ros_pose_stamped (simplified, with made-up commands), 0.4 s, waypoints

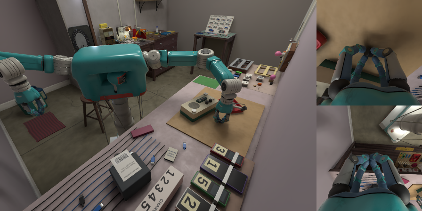R 369 -318 177, 0 0 -100, 3 100 0, 5, tips 0 -9 124, 9 0 124, 0 9 123, -9 0 123. L 450 577 32, 0 -1 -100, 98 17 0, 14, tips 0 14 123, 19 0 123, 0 -14 123, -19 0 123. Base. Camera 984 138 598, -79 13 -60, 18 98 -2
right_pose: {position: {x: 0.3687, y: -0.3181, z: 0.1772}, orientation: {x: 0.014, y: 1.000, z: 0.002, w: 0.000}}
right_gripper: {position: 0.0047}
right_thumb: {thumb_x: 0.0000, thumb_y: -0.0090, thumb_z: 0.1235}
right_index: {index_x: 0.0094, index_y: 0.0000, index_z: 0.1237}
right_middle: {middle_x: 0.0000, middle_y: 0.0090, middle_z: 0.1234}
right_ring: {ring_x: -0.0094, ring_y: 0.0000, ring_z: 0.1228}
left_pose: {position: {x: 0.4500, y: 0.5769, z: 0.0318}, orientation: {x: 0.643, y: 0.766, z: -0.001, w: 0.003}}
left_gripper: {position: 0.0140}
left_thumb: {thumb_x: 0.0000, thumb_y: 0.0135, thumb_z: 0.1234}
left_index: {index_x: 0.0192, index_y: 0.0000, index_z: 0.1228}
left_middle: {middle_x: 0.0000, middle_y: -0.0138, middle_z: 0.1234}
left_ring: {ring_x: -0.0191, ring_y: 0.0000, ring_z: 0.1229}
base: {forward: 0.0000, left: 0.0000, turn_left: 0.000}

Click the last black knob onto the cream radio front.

right_gripper: {position: 0.0041}
right_thumb: {thumb_x: 0.0000, thumb_y: -0.0088, thumb_z: 0.1234}
right_index: {index_x: 0.0098, index_y: 0.0000, index_z: 0.1234}
right_middle: {middle_x: 0.0000, middle_y: 0.0092, middle_z: 0.1227}
right_ring: {ring_x: -0.0091, ring_y: 0.0000, ring_z: 0.1226}
left_pose: {position: {x: 0.4517, y: 0.5708, z: 0.0326}, orientation: {x: 0.637, y: 0.758, z: 0.090, w: -0.104}}
left_gripper: {position: 0.0003}
left_thumb: {thumb_x: 0.0000, thumb_y: 0.0108, thumb_z: 0.1222}
left_index: {index_x: 0.0195, index_y: 0.0000, index_z: 0.1229}
left_middle: {middle_x: 0.0000, middle_y: -0.0089, middle_z: 0.1211}
left_ring: {ring_x: -0.0194, ring_y: 0.0000, ring_z: 0.1231}
base: {forward: -0.0002, left: 0.0000, turn_left: 0.000}
